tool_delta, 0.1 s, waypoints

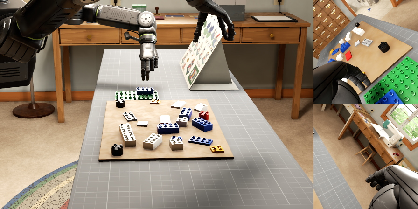R 154 269 1362, 0 100 0, 92 0 40, 81, tips 13 -10 103, 18 89 104, 3 90 105, -11 90 102, -24 88 86. L -41 486 1752, 0 100 0, -6 0 100, 44, tips 13 -11 104, 20 -67 105, 5 -67 105, -9 -34 52, -18 -33 47. Base. Camera 565, 0 32 95, 100 0 0

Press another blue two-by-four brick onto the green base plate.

R500500500500500500500 L500500493500500500499t500500500i500500500m500500500r500500501l501501502
